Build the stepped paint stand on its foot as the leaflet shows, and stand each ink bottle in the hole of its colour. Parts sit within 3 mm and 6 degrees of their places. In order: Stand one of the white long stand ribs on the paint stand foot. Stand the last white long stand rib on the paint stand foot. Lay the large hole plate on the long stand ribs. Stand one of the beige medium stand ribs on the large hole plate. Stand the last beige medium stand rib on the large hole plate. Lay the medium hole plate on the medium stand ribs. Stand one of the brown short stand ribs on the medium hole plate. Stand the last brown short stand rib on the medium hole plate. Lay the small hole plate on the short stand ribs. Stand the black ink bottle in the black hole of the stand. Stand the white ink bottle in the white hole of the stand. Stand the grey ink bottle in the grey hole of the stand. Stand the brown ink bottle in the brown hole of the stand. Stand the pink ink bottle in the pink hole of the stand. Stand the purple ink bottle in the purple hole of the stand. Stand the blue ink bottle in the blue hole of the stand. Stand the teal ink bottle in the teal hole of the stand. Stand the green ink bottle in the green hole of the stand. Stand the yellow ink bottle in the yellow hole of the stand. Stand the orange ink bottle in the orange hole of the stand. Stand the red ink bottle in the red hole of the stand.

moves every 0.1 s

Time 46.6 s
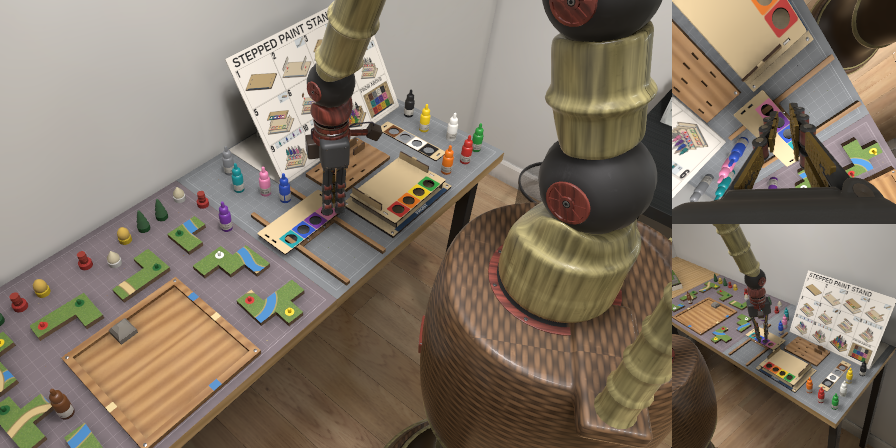C546 R498713467500600500527500404018e531550433

R478508484500463501500
R479509486500466501500
R480511486500470500500
R484511488500477500500
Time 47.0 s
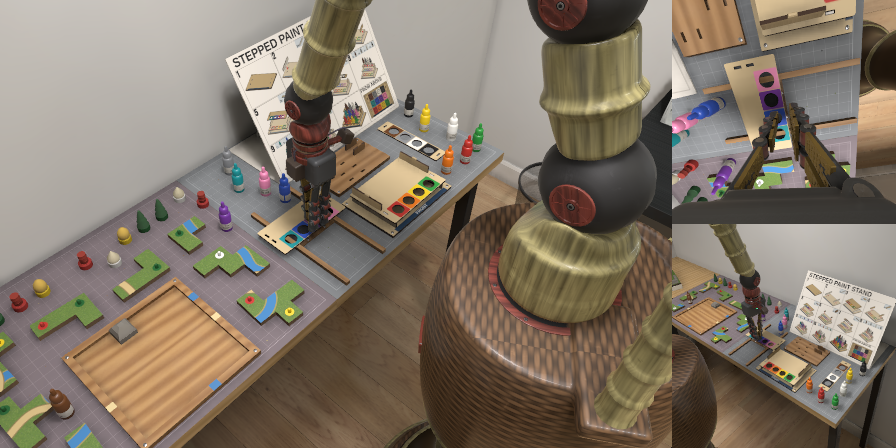C546 R489718462501600500568500426018e524554431

R491508493500485501500
R498506497500493501500
R501503499
R501501499
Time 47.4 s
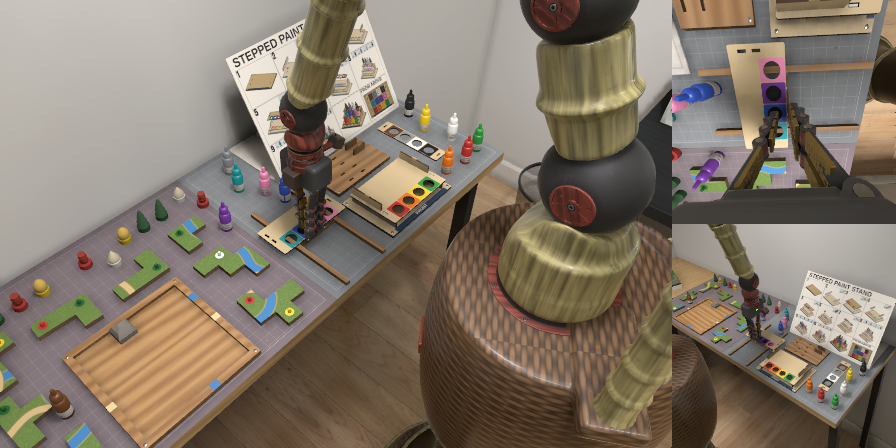C546 R487721461500600500575500433018e521557431

R501499499500500500500
R500499499
hold
hold
R501498499
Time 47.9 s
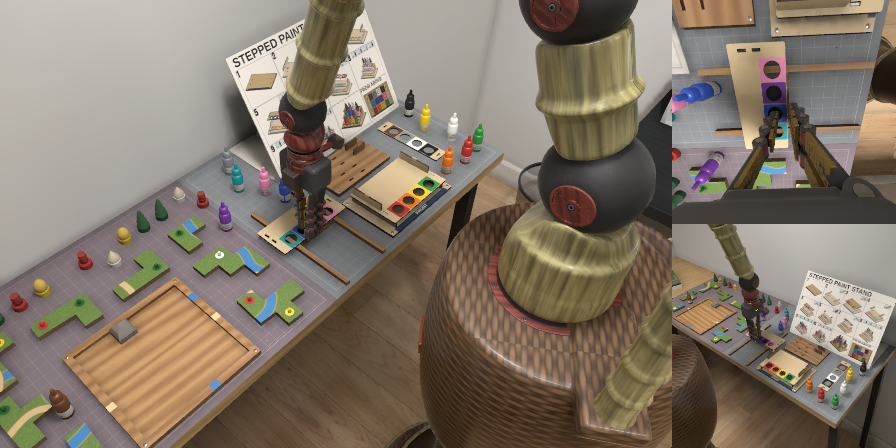C546 R487721461500600500575500433018e521557432

hold
R501502499
R501506499
R501508499
R501507499500500501482
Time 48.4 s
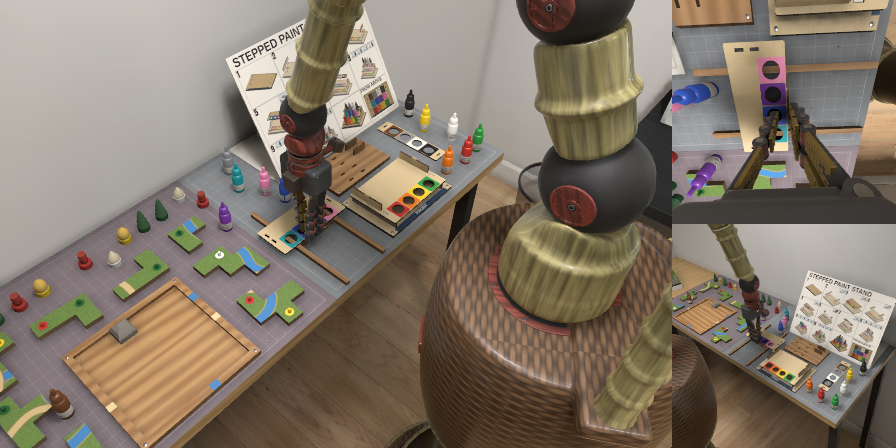C546 R487723461500600500575500433018e520559432

R501504499
hold
hold
R501499499
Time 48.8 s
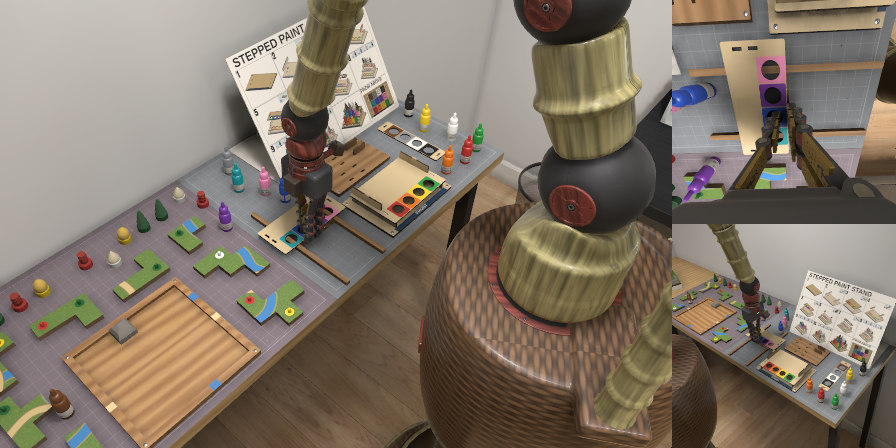C546 R487725461500600500575500433011e520560433

hold
hold
hold
hold
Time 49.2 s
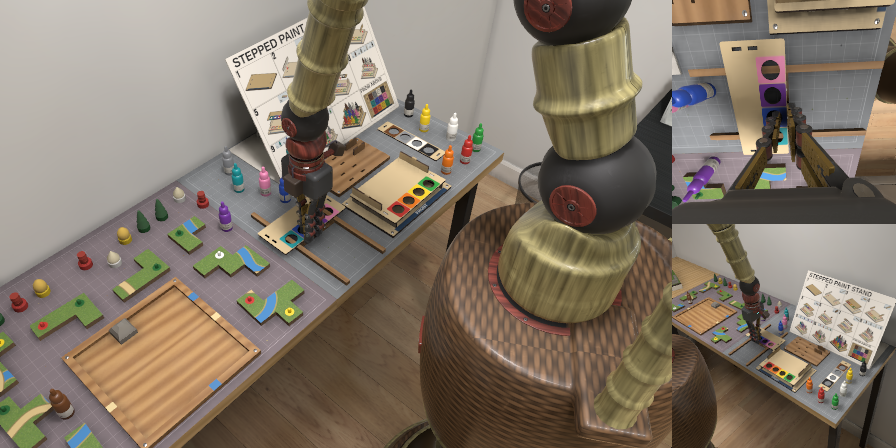C546 R487725461500600500575500433011e520560433

R502488500
R505476501
R514465507
R526463512
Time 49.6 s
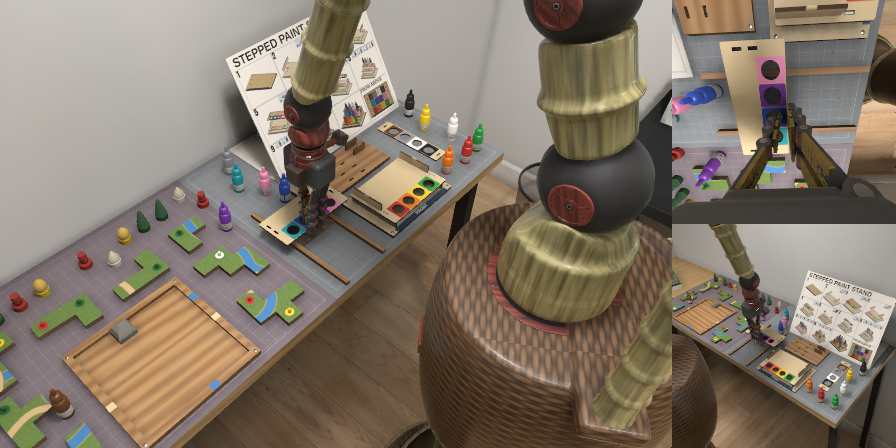C546 R489720461499600500575501433010e524554431

R538469518
R545480522
R548490525
R549496526
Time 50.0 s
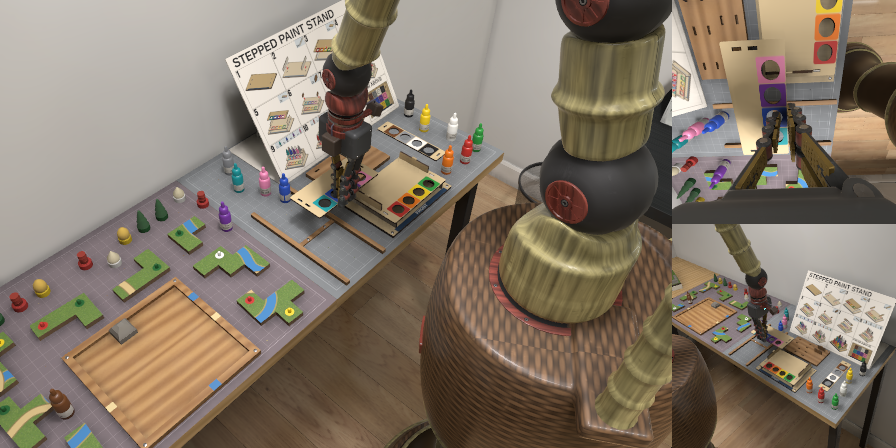C546 R507708471499600500575501433010e538546434

R550499525
R550501524
R547504522
R542506520
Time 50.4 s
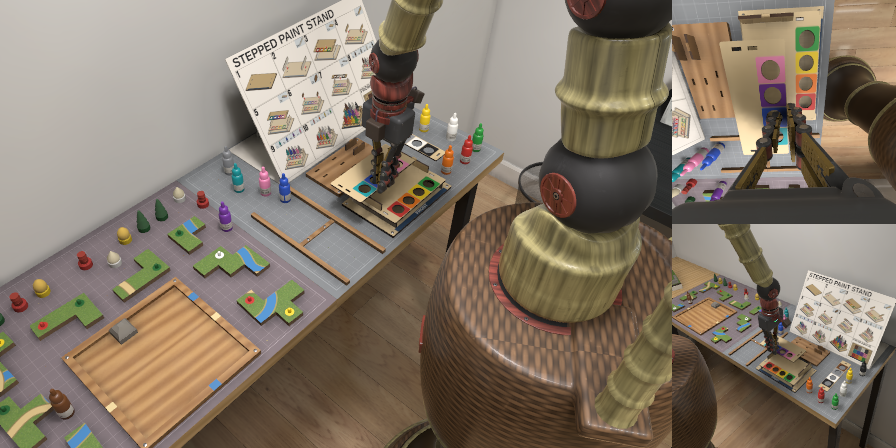C546 R527709482499600499575501433010e549546441

R529508514
R516508507
R506507502
R501504500
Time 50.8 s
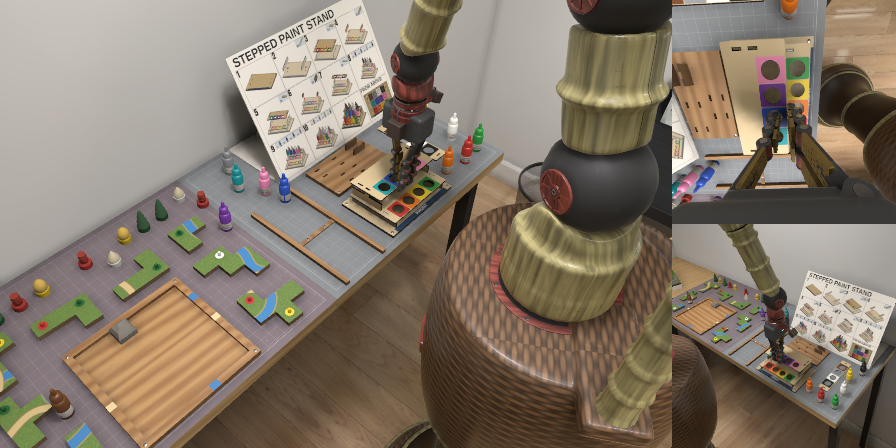C546 R535713486499600500575500433010e553549445

R500501499
R501500499
hold
hold
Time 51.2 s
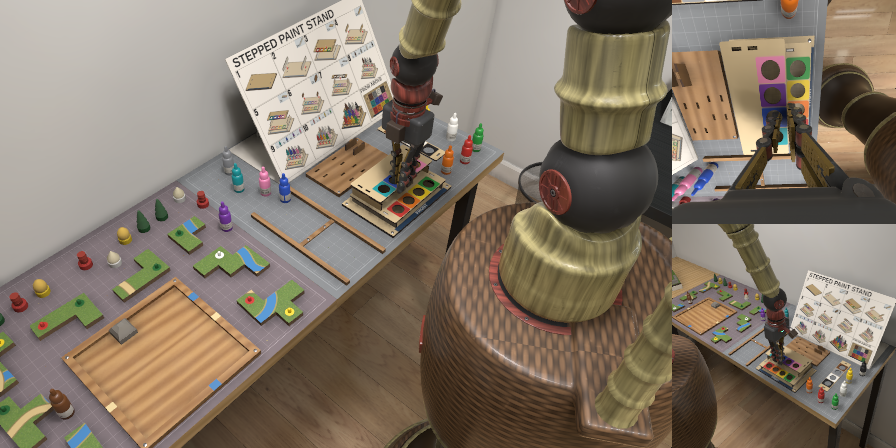C546 R535714486500600500575500433010e553549445

hold
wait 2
R500500499
R500502499
R500503499
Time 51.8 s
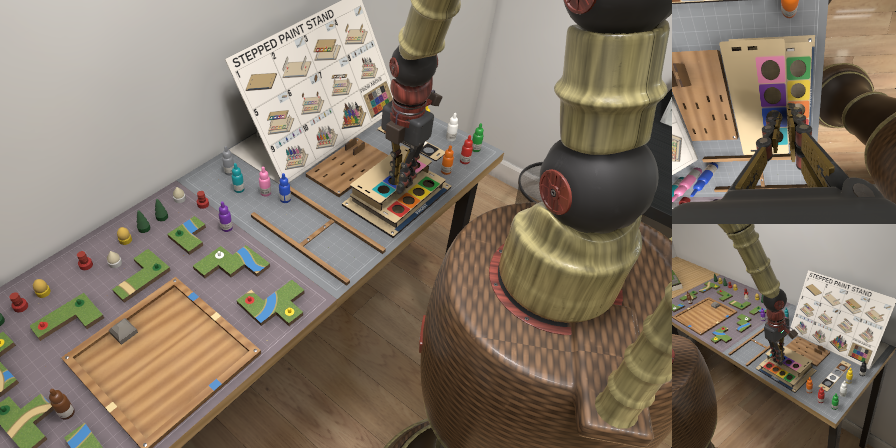C546 R535714486500600500575500433010e552550446

R500502499
R500501499
R501501498
R501501498
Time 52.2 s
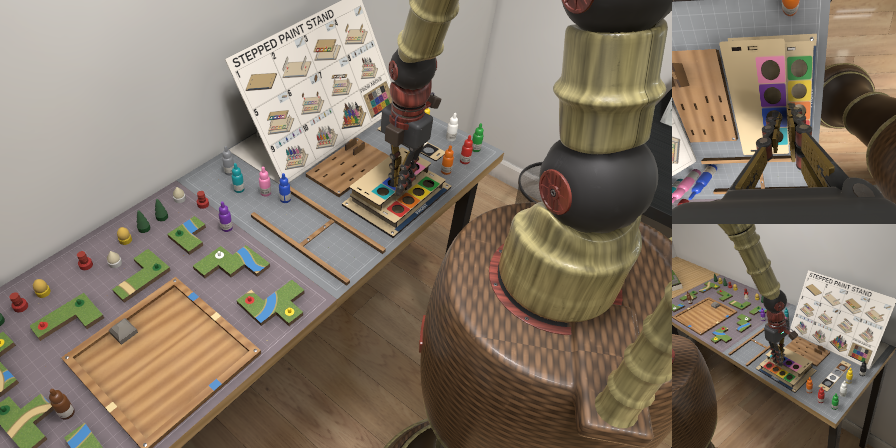C546 R535716486500600500575500433010e552551447

R501501499
hold
R501500499500500499500
hold
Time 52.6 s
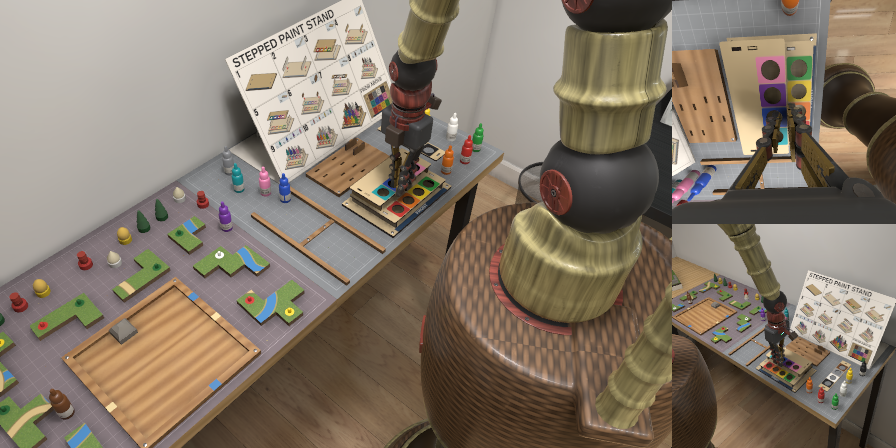C546 R535716486500600500575500433010e552551447

hold
R501500499500500500510
R501500499500500500507
hold
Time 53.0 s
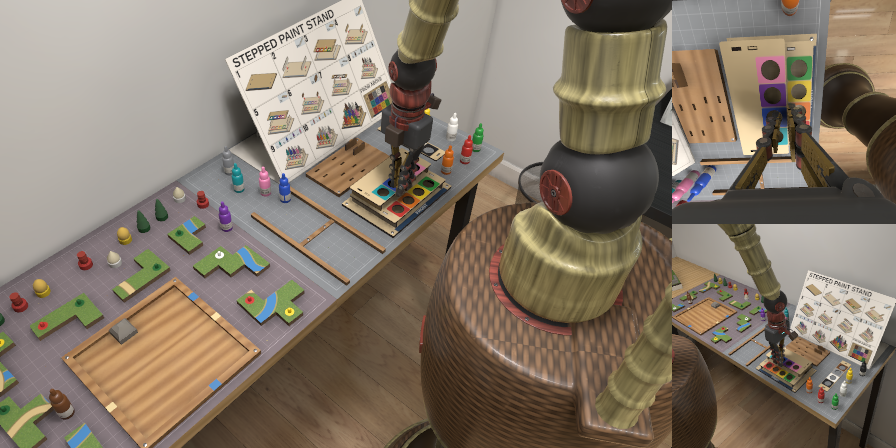C546 R535716486500600500575500433010e552551447

hold
hold
hold
R501496498
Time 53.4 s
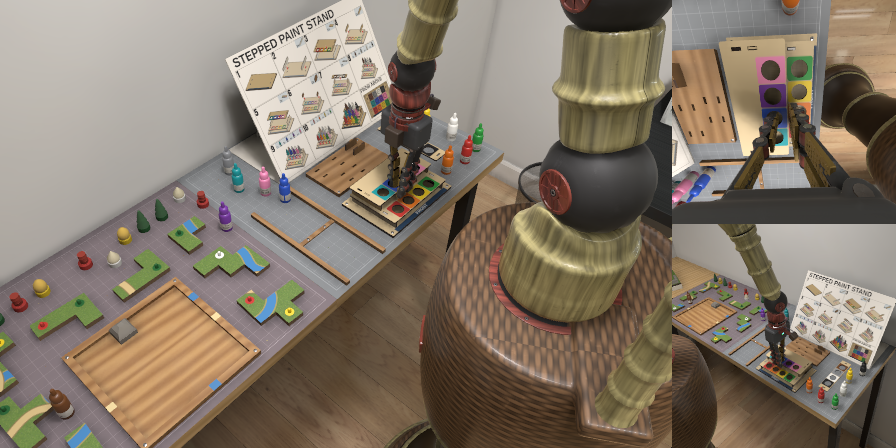C546 R535717486500600499575500434017e552552447

R501488498
R499481500501502500500
R495481510501512500500
R491487518500523500497
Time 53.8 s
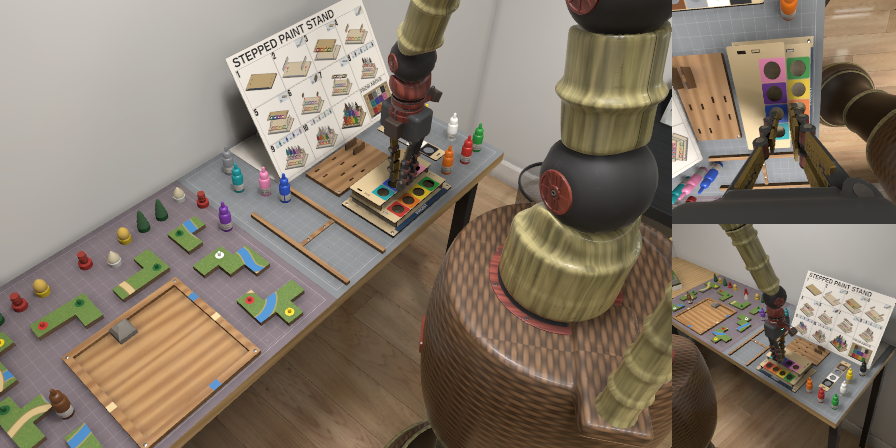C546 R534711487500600501570500429017e552548444

R491494519499532500500
R493498515500537500500
R495498513500540500500
R495498511500540500500
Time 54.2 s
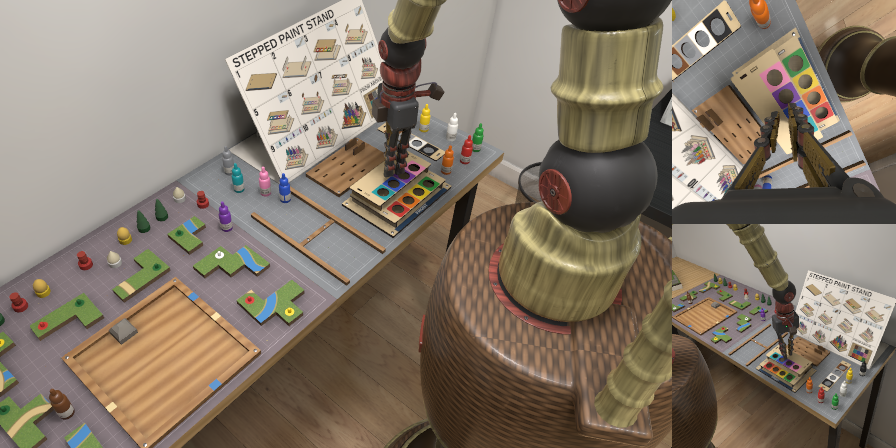C546 R531710495501600499526499403014e551550447

R494498514501540501500
R493500515501540500500
R492500517500540500500
R491500517500540500500
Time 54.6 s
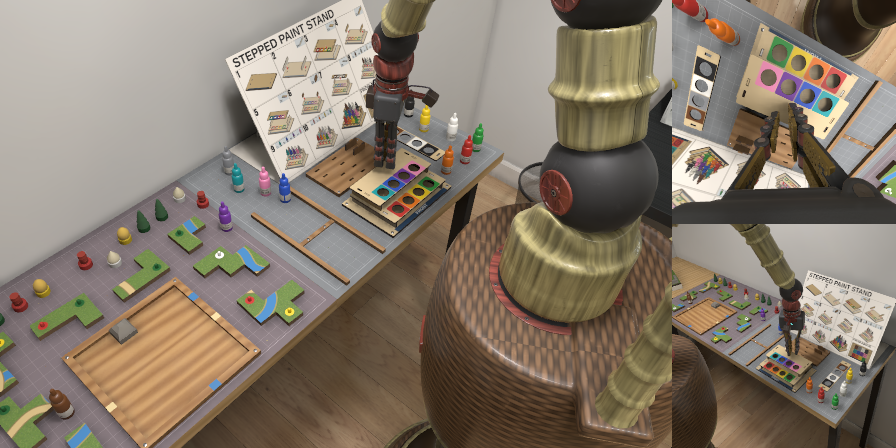C546 R527710501500600500469500405014e549552450

R492500518500540500500
R492499519501540500500
R491499519501540501500
R491500518500540501500
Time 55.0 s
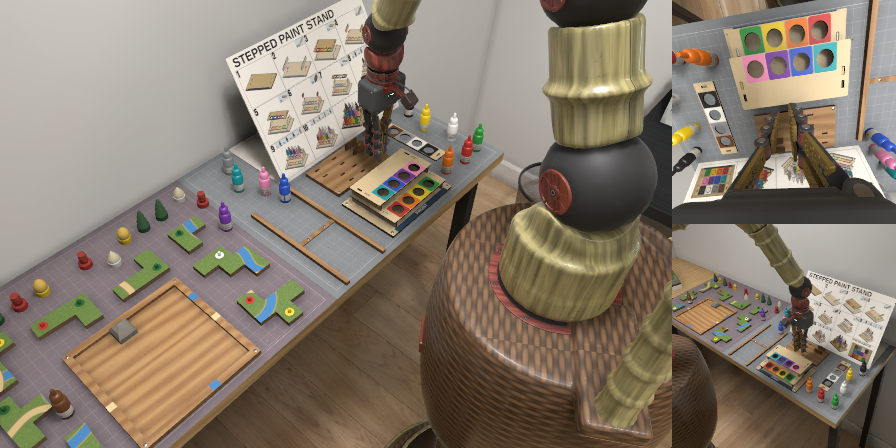C546 R523711510500600500422500438014e547556454

R492501517500540500500
R493501516500539500500
R493501515501539500500
R494500514501540500500
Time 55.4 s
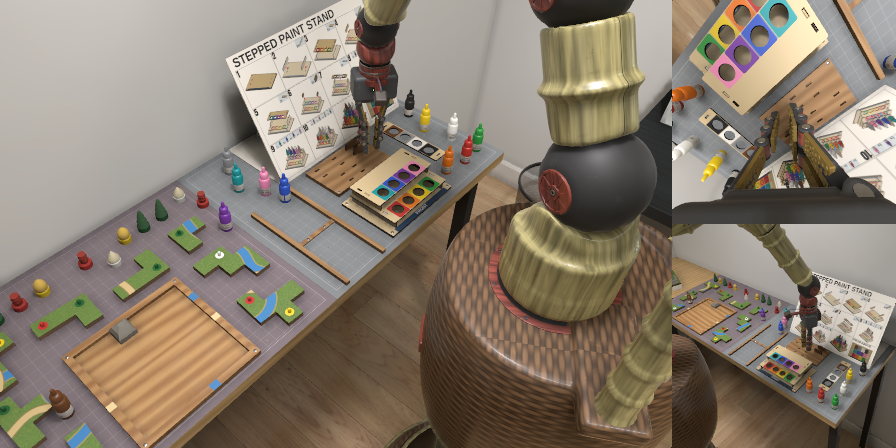C546 R520712516500600499401500483014e546560458

R494500513501540500500
R494501513500540501500
R492504517500538501500
R491506520500533500500
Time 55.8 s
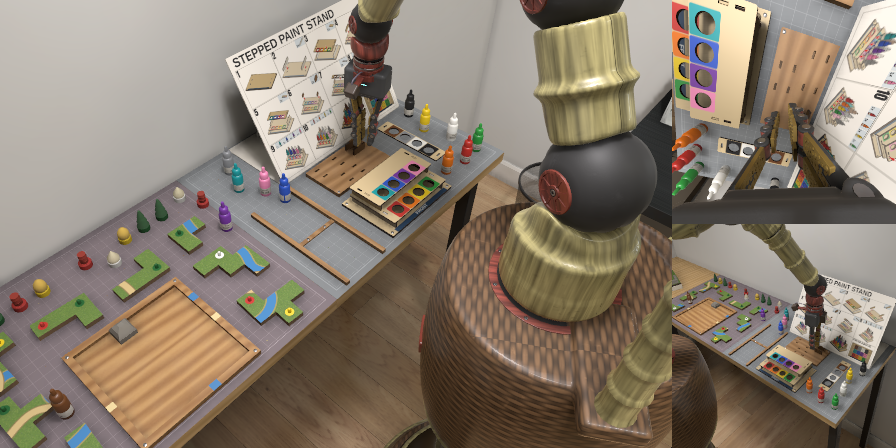C546 R517714524500600499411500546014e544564462

R492506516501524500500
R496505507501515500500
R500504500501507500500
R501502499
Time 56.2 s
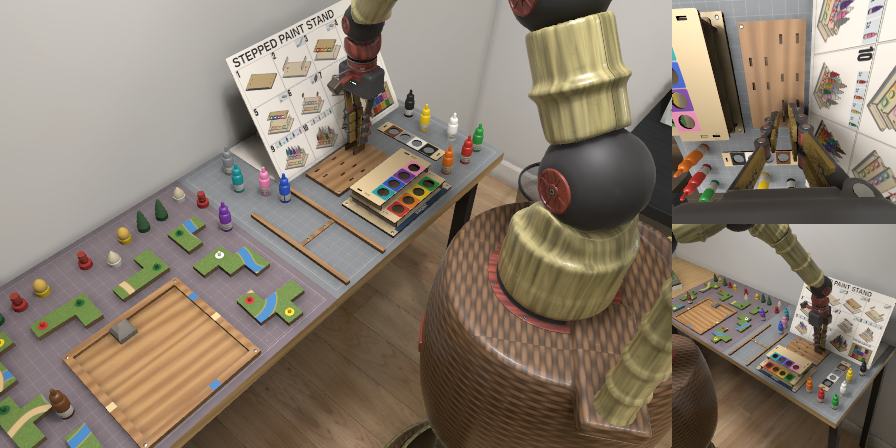C546 R514717528501600500426501567014e542569464

hold
hold
hold
R501505499
